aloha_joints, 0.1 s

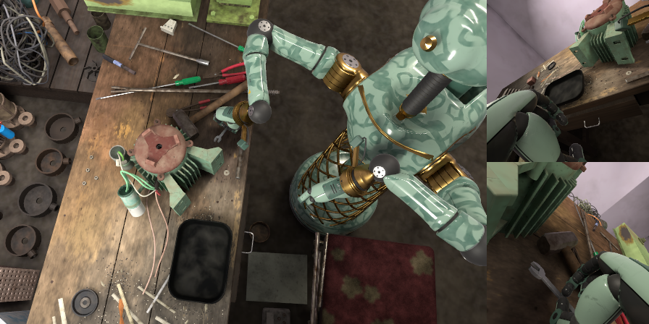R joints 117 63 67 123 -110 -106 124, 367 -304 50, 0 1 -100, 35 -94 -1, 0, tips 15 27 90, 16 43 92, 6 37 54. L joints 139 29 82 121 98 70 -98, 335 13 174, -1 -9 -100, -97 25 -1, 18, tips 14 -18 90, 14 -60 92, 5 -37 63. Torso joints 540. Camera 594 68 1023, -19 -25 -95, -79 61 0
[2.421, 0.509, 1.428, 2.110, 1.716, 1.215, -1.713, 0.22, 0.014, -0.018, 0.090, 0.014, -0.060, 0.092, 0.005, -0.037, 0.063, 2.036, 1.107, 1.166, 2.147, -1.921, -1.847, 2.161, 0.00, 0.015, 0.027, 0.090, 0.016, 0.043, 0.092, 0.006, 0.037, 0.054, 0.540]

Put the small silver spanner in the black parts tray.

[2.373, 0.628, 1.423, 2.153, 1.703, 1.167, -1.842, 0.21, 0.014, -0.018, 0.090, 0.014, -0.060, 0.092, 0.005, -0.037, 0.063, 2.263, 1.051, 1.102, 2.111, -1.774, -1.888, 2.095, 0.00, 0.015, 0.031, 0.089, 0.017, 0.038, 0.089, 0.006, 0.037, 0.055, 0.541]
